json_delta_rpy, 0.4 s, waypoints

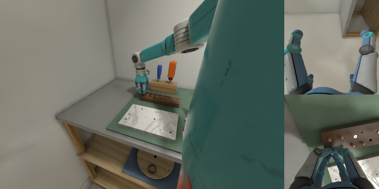R 431 -605 64, -11 -1 -99, -71 70 7, 3, tips 0 -7 123, 9 0 123, 0 9 123, -8 0 123. L 417 69 113, 70 -72 2, -49 -50 -71, 126, tips 0 86 115, 86 0 115, 0 -86 115, -86 0 115. Base. Head -59 30. Camera 122 -78 400, 44 -74 -50, -86 -51 0

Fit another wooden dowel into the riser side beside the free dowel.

{"right": {"position": {"x": -0.3, "y": 0.4, "z": 35.2}, "grip": 0.00, "thumb": {"thumb_x": 0.0, "thumb_y": 7.8, "thumb_z": -4.6}, "index": {"index_x": -13.0, "index_y": 0.0, "index_z": -7.0}, "middle": {"middle_x": 0.0, "middle_y": -11.4, "middle_z": -6.5}, "ring": {"ring_x": 10.5, "ring_y": 0.0, "ring_z": -6.2}}, "left": {"position": {"x": 0.3, "y": 0.2, "z": -0.7}, "rotation": {"roll": 0.2, "pitch": -0.2, "yaw": -0.1}, "thumb": {"thumb_x": 0.0, "thumb_y": 0.2, "thumb_z": 0.0}, "index": {"index_x": 0.1, "index_y": 0.0, "index_z": -0.1}, "middle": {"middle_x": 0.0, "middle_y": -0.5, "middle_z": -0.8}, "ring": {"ring_x": -0.3, "ring_y": 0.0, "ring_z": -0.2}}, "base": {"forward": 0.6, "left": -0.1, "turn_left": 0.0}}
